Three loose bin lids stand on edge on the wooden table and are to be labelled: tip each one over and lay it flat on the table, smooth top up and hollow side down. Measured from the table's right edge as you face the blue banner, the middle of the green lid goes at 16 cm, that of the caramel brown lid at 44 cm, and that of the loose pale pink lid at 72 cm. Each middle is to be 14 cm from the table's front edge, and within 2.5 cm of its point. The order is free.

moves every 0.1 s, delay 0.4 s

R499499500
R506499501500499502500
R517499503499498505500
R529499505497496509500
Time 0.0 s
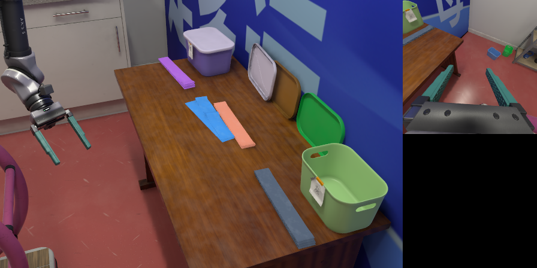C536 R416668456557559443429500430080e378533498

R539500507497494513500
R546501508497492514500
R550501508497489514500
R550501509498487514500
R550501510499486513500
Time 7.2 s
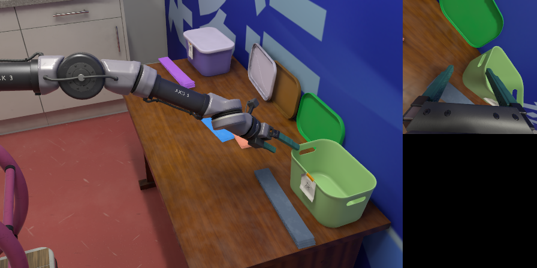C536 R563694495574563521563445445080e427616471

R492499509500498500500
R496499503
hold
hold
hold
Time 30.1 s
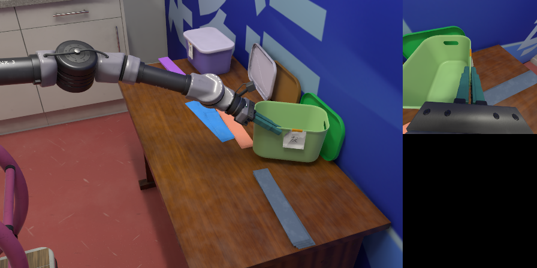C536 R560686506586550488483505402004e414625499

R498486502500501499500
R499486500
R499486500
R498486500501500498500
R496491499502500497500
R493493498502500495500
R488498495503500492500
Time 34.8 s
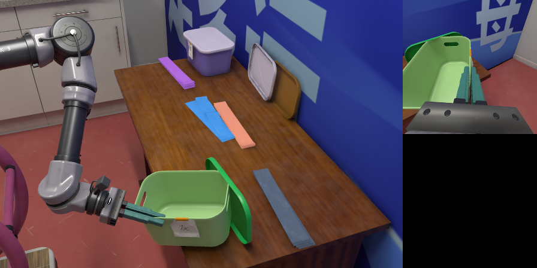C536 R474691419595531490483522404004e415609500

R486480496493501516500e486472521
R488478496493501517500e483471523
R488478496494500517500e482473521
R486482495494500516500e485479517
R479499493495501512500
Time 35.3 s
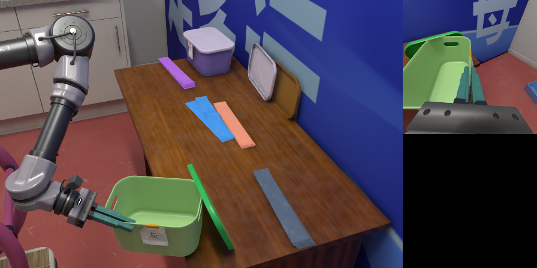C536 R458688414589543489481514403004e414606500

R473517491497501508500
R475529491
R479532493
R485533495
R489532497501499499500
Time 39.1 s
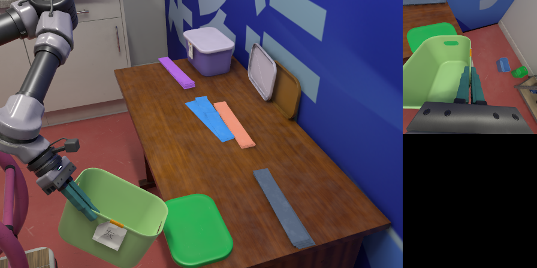C536 R441671408558578477481486403004e402589514

R529504548503494493500
R523506553503493495500
R521506555503493496500
R520506555503493496500e477509520
R520506554503493495500
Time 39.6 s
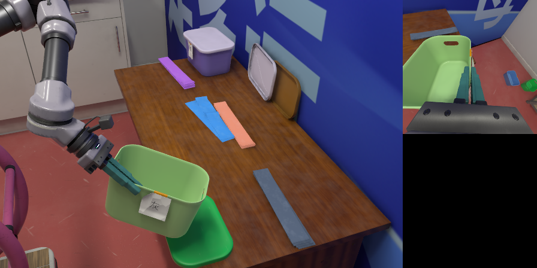C536 R465664422570569483482495402004e396586520

R520506554503493496500
R520505554503492496500
R520505554503492496500
R519506554503493496500
R520505555503493496500e484516512
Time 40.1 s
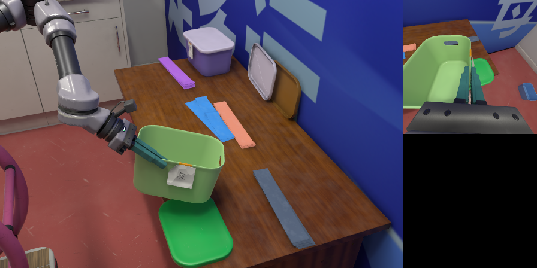C536 R478668449577564495493500400004e385590531

R520505554502493495500e487518510
R520505554502493495500e489516508
R519505553503493496500e492514506
R519505554503492496500
R519506554503492496500
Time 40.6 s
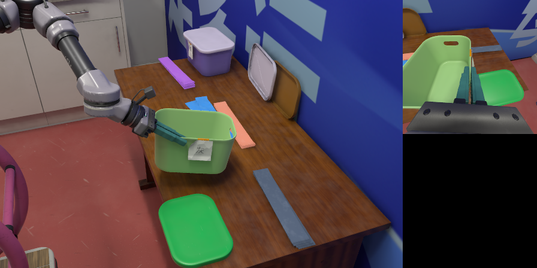C536 R489672478581558508506504400004e376596537

R520505554503493496500
R520505553503493496500
R520505553503493496500
R522506551503493496500
R527507546502494496500
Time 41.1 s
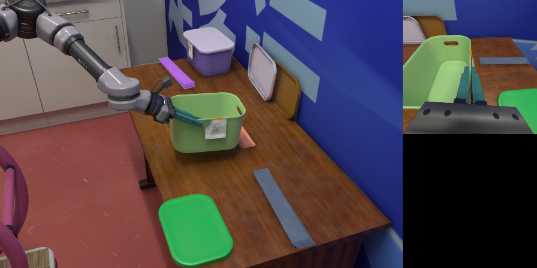C536 R500676506583552521520507402004e372604540

R533509538502495497500
R534509528
R532508517
R526506510
R519504505
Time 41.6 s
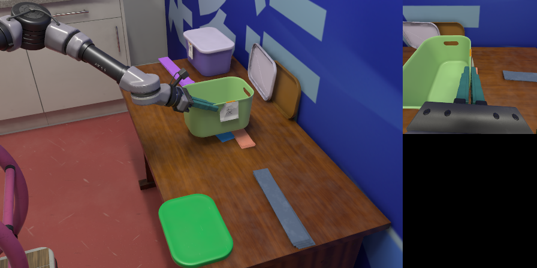C536 R513680533583545532531509405004e374613539

R510501502
hold
R499498499
hold
hold
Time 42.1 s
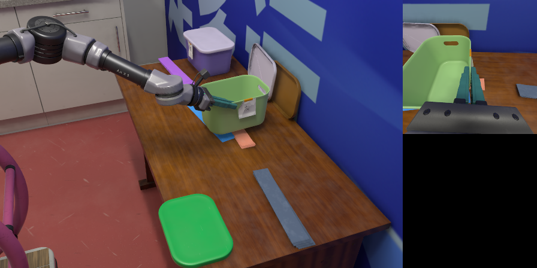C536 R527685543583544534534509406004e386620531

hold
hold
R499497499
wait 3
R507497503502500496500
R515495506504500492500
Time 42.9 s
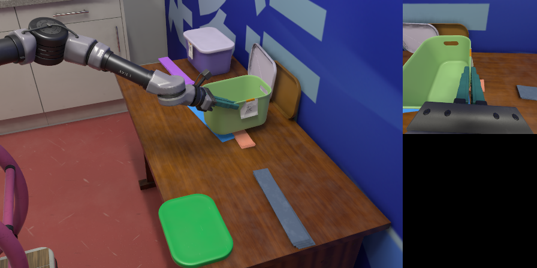C536 R529685543583544534534509406004e387620530

R522495508505500489500
R524492510505499487500
R523493511505499487500
R522494510505499488500
R519495510503499491500
R517497507502500494500
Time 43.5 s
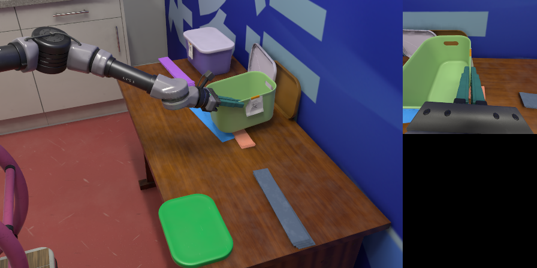C536 R535684545587535536534510407004e388628527

R516497505
R515498501
R513497494
R510498487
R509498479
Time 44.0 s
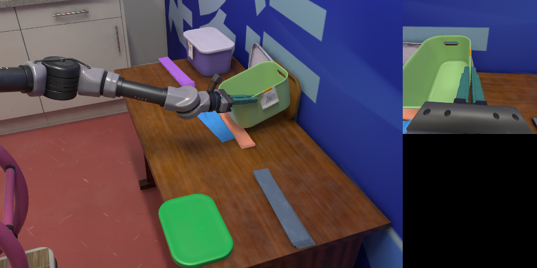C536 R546682550591517538537509407004e396644515

R509497474
R511496467
R512497465
R512498463
R513497461
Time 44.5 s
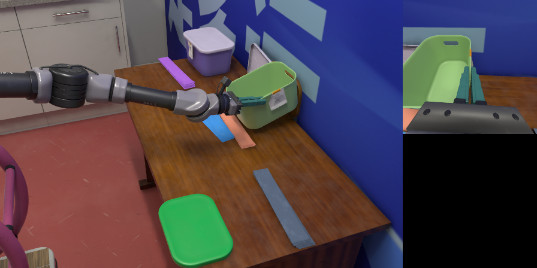C536 R553683546590517539538509408004e403644506

R512497463
R510498465
R499497476
R486497487e489495520
R477498501500503501500
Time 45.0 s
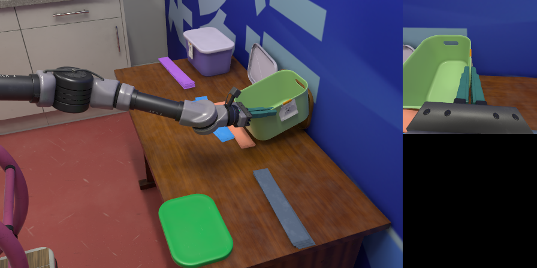C536 R559682528591517538537509408004e408643499

R477500507500507504500
R480502515500511507500
R482502518500514509500
R482502521499515510500
R482502520499516510500
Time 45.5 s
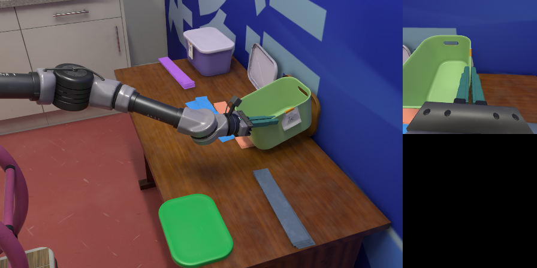C536 R557682517591517537536509407004e406642503

R482502520499516510500
R482502520499515510500
R484501518499513509500
R487500515500511507500
R490499511500508505500
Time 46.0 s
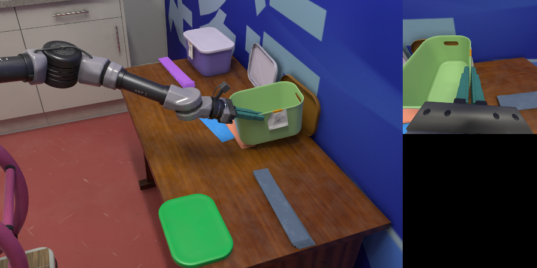C536 R548684525594532514511511401004e397631519

R493499508500506504500
R496499504
hold
hold
hold
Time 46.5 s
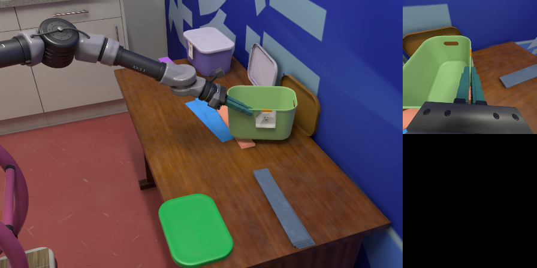C536 R541686534589546493487508401004e397618522

hold
R508498502501499499500
R516499504501498499500
R519500503500498500500
R517499504500498500500
R514499504
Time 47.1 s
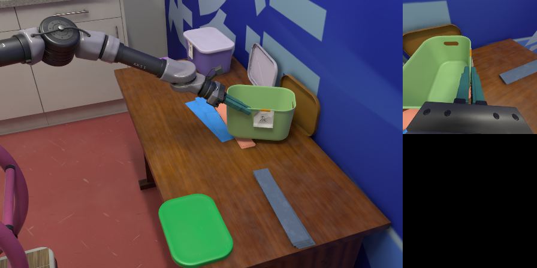C536 R540686535587548490484508402004e397617522

R510497504
R505493503
R501489501
R500485501
R499485501
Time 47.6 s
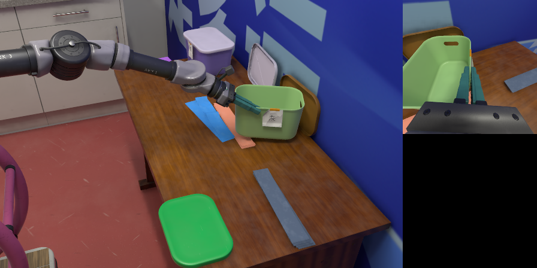C536 R548687537587548492487508401004e407623509

R499486500501500499500
R498488500501500498500
R496491499501500497500
R493494497502500495500
R488498495503500493500
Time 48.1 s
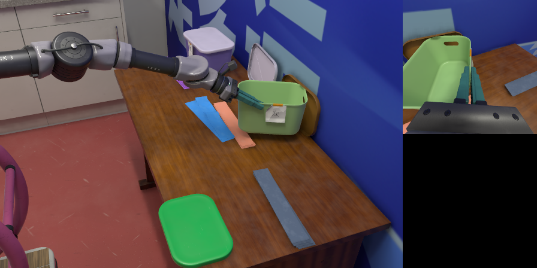C536 R550682538588548492487508401004e408621508

R482502492504500491500
R475504489504501491500
R470504487504501491500
R467503485504501491500
R465503484504500492500
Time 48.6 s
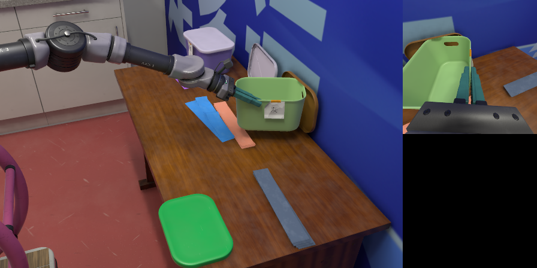C536 R547680537590543494488511401004e402618517

R467500486502500494500
R471499487501501496500
R479499490
R486499493
R493498496501500499500
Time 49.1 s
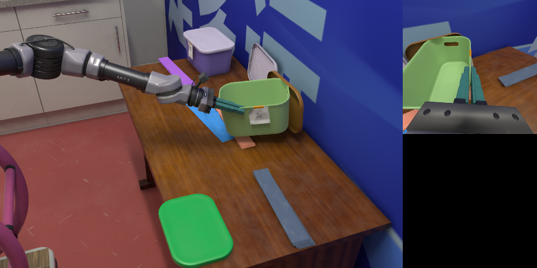C536 R532683530596529497491519402004e378635533

hold
hold
hold
hold
hold
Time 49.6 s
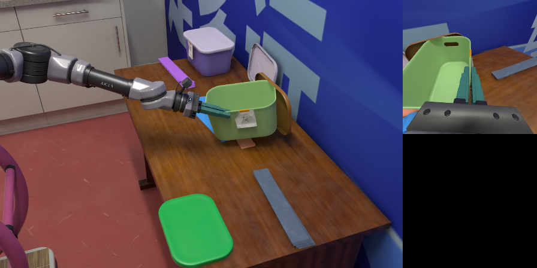C536 R522683526596527496491520403004e367641537

hold
R499498500e501495501
Re503491502
hold
R499498499501500499500e503492501
Re504489502
R497497497
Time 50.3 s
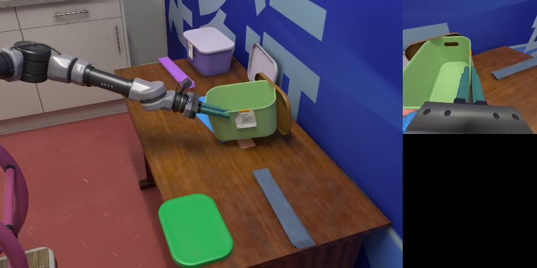C536 R522683526596527496491520403004e368640537

R489498490501501499500
R479497482502503499500
R469497473502505500500
R463496467501505500500e476487513
R459496463501505499500e475487513
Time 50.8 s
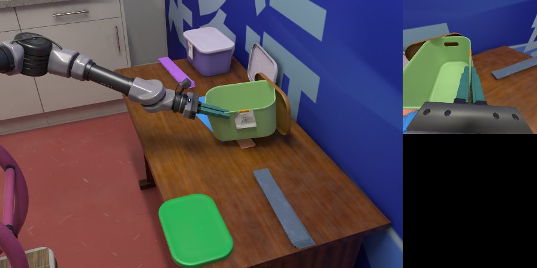C536 R521683525596527496491520403004e369634538

R457496461502506499500e473492511
R456498462502506500500e472495510
R455499464502506500500e472497509
R452503469501504500500e469500508
R449505475501503500500e466503507
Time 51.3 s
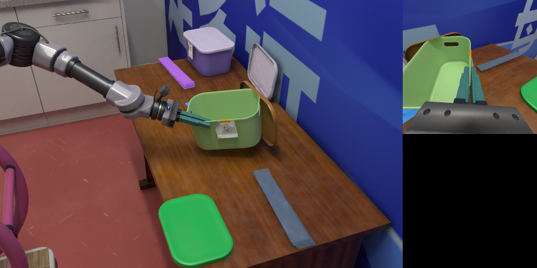C536 R504683510596527490483522404004e359629544

R447509480500502501500e463506506
R448511484500501501500e461508505
R452510486e462510503
R455509488e463511501
R457508488500501500500e463511500
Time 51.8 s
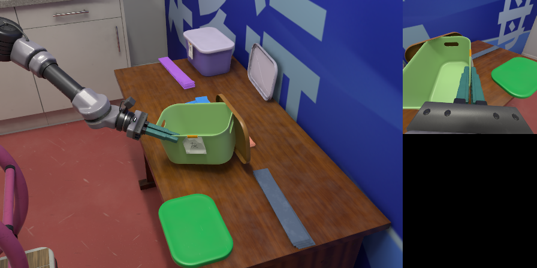C536 R479685495594529483476523406004e344626549

R459506488e464510499
R460503488500500501500e466504499
R459500489500500502500e468497499
R459498490500501503500e471489500
R463495492499502505500e478476502
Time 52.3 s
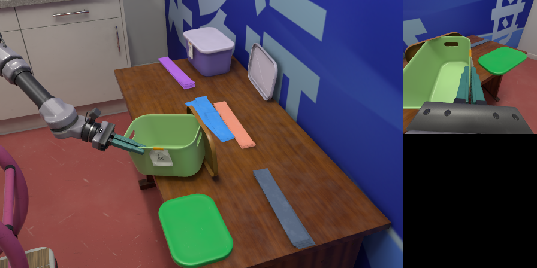C536 R454690488594531482475522406004e325630551

R471489496497503510500e495450506
R479484500495505515500e510427506
R484480503495506517500
R485478504495506517500
R485477504495506517500
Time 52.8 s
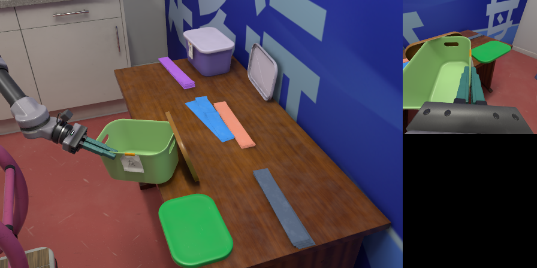C536 R434690484591537481472518406004e310625551

R483484504495507515500
R477500503496507512500
R471516502496506507500
R472527500498505503500
R477533498499503500500
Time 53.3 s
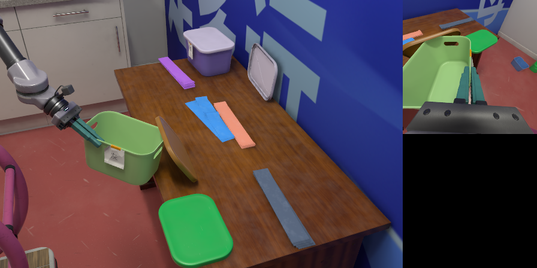C536 R425680485572561467460498408004e317584550

R484534497500501499500
R489533497501500498500
R494529498
R495526499
R496524499
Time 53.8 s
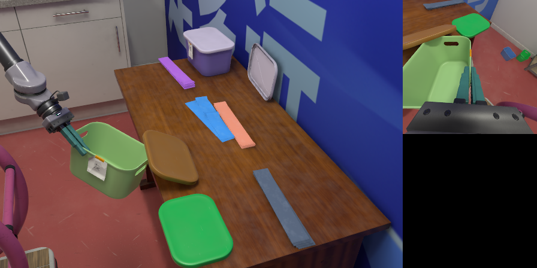C536 R413692486563565458453490413004e312583549

R496523499500500501500
R492518498500500503500
R487509496499500504500
R481494495499500506500
R478483494498500507500
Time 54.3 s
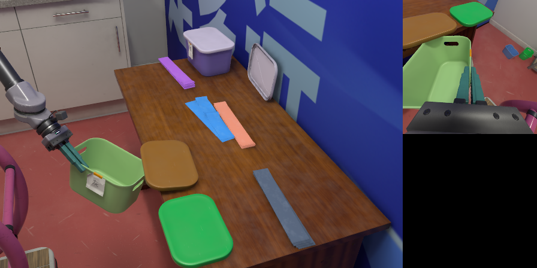C536 R410707485564565458453491412004e309600552

R482480495499500506500
R488484497499500505500
R495490498
hold
hold
